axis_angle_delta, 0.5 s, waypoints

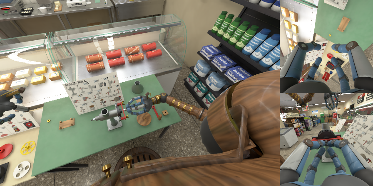R 457 -66 188, 0 100 0, 64 0 -77, 18, tips 0 -19 179, 18 1 179, 0 19 179, -18 0 178. L 564 518 384, 37 21 -91, -35 -87 -34, 56, tips 0 38 179, 38 0 179, 0 -38 179, -38 0 179. Base. Camera 101 -23 901, 53 -19 -82, -34 -94 0

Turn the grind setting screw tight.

right position: 0.0 1.0 0.1; rotation: 0.00 -1.00 0.00 47.8; gripper: 1.8; thumb: 0.0 0.0 0.0; index: 0.0 -0.1 0.0; middle: 0.0 -0.1 -0.1; ring: 0.0 0.0 0.0
left position: 0.0 0.0 0.0; rotation: -0.45 -0.88 0.18 0.2; gripper: 5.6; thumb: 0.0 0.0 0.0; index: 0.0 0.0 -0.1; middle: 0.0 0.0 -0.1; ring: 0.0 0.0 -0.1
base: 0.0 0.0 0.0
